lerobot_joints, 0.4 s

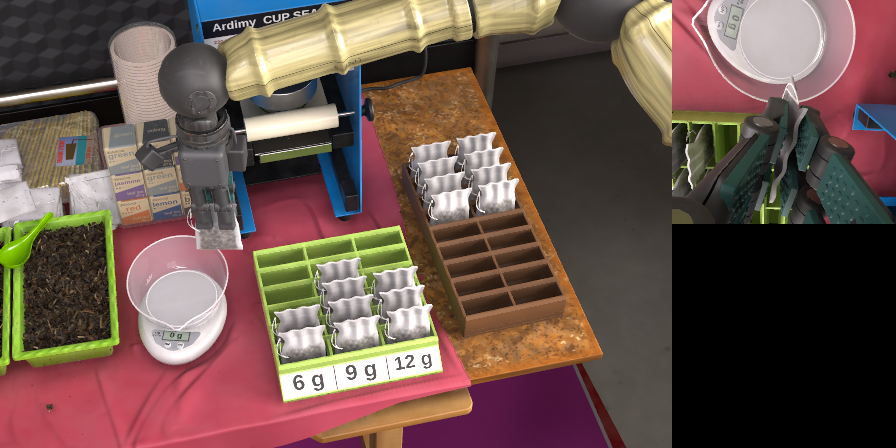R joints 118 26 59 77 118 81 15, 876 -143 187, 0 0 -100, 45 -89 0, 8. Torso joints 424. Base. Camera 235 640 1274, 34 -58 -74, -87 -48 -2
{"j1.pos": 117.6, "j2.pos": 25.8, "j3.pos": 59.2, "j4.pos": 76.6, "j5.pos": 118.0, "j6.pos": 80.6, "j7.pos": 14.6, "grip.pos": 7, "t1.pos": 423.5, "forward.pos": 0.0, "left.pos": 0.0, "turn_left.pos": 0.0}

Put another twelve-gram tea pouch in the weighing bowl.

{"j1.pos": 113.7, "j2.pos": 19.9, "j3.pos": 59.6, "j4.pos": 67.8, "j5.pos": 118.6, "j6.pos": 80.2, "j7.pos": 14.7, "grip.pos": 6, "t1.pos": 423.5, "forward.pos": 0.0, "left.pos": 0.1, "turn_left.pos": 0.0}
